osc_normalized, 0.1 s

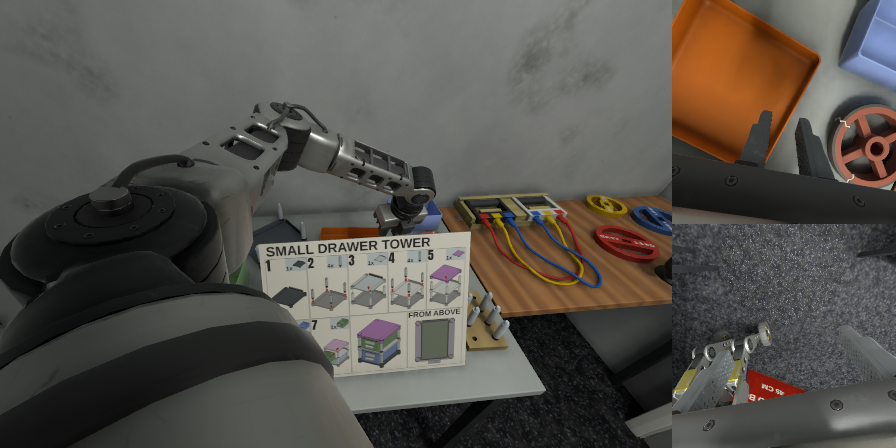R 359 -428 353, 0 0 -100, 0 -100 0, 110. L 504 435 112, 11 36 -93, 95 -31 -1, 26. Base. Head 56 40. Camera 88 70 592, 43 63 -64, 83 -56 0

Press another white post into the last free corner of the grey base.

[0.000, 0.000, 0.000, 0.000, 0.000, 0.000, -1.00, 0.116, -0.142, 0.013, -0.007, 0.007, -0.002, 0.53, 0.000, 0.000, 0.000, 0.000, 0.000]
